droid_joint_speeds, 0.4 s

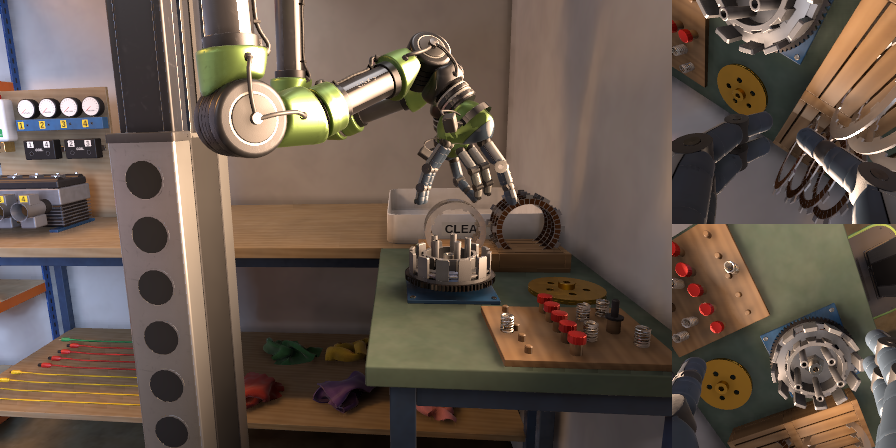R joints -40 -6 116 -38 -91 -130, 404 -52 1042, 0 -11 -99, -94 34 -4, 126, tips 0 -75 146, 12 74 147, -12 74 147. L joints -15 -9 117 -24 -105 -55, 454 149 1018, 40 -25 -88, -29 88 -37, 20, tips 0 19 145, 12 -18 147, -12 -18 146. Torso joints 810. Base. Camera 296 -873 1167, -13 97 -20, 99 12 -3

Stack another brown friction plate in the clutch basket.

[0.00, 0.00, 0.01, 0.00, 0.00, 0.00, 0.00, 0.000, 0.000, 0.000, 0.000, 0.000, 0.000, 0.000, 0.000, 0.000, 0.02, 0.41, -0.39, -0.45, 0.10, -0.70, 0.84, 0.000, 0.000, 0.000, 0.000, 0.000, 0.000, 0.000, 0.000, 0.000, 0.000, 0.000, 0.000, 0.000]
